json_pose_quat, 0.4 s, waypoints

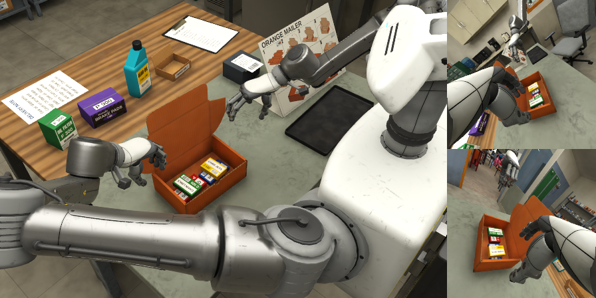R 545 -249 223, 16 20 -97, 59 77 25, 85, tips 10 1 134, 26 101 136, 7 102 136, -11 44 71. L 563 121 267, 2 -17 -99, -10 98 -17, 44, tips 14 -21 134, 25 -81 135, 6 -81 135, -11 -81 131. Base. Camera -33 510 1087, 46 -51 -73, -75 -66 -1
{"right": {"position": [0.545, -0.249, 0.223], "rotation": [0.043, 0.318, 0.940, 0.119], "gripper": 0.085, "thumb": [0.010, 0.001, 0.134], "index": [0.026, 0.101, 0.136], "middle": [0.007, 0.102, 0.136], "ring": [-0.011, 0.044, 0.071]}, "left": {"position": [0.563, 0.121, 0.267], "rotation": [0.004, -0.050, 0.995, -0.086], "gripper": 0.044, "thumb": [0.014, -0.021, 0.134], "index": [0.025, -0.081, 0.135], "middle": [0.006, -0.081, 0.135], "ring": [-0.011, -0.081, 0.131]}, "base": [0.000, 0.000, 0.000]}

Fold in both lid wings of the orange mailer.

{"right": {"position": [0.544, -0.253, 0.224], "rotation": [0.039, 0.304, 0.944, 0.123], "thumb": [0.010, 0.000, 0.134]}, "left": {"position": [0.564, 0.121, 0.267], "gripper": 0.045, "ring": [-0.011, -0.082, 0.132]}}
